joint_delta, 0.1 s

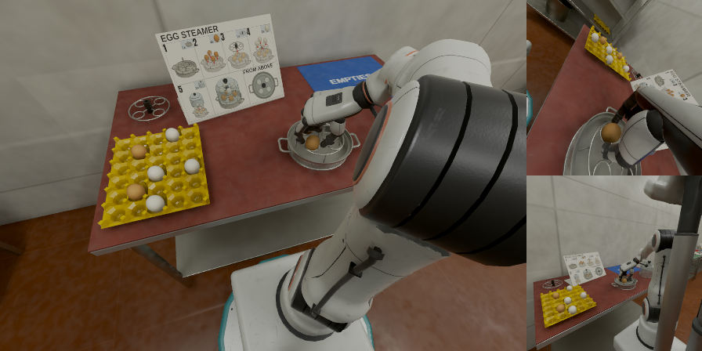R joints 42 -5 118 18 88 -151, 452 -149 74, 21 -4 -98, 43 90 5, 29, tips 21 32 176, 21 99 178, 9 64 89, -15 61 79, -32 60 72. Torso joints 308. Base. Camera 12 136 566, 58 -16 -80, -27 -96 0

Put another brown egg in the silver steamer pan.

R500500500500500500503t500498500i500503500m500499508r501496505l501498504 B500500500
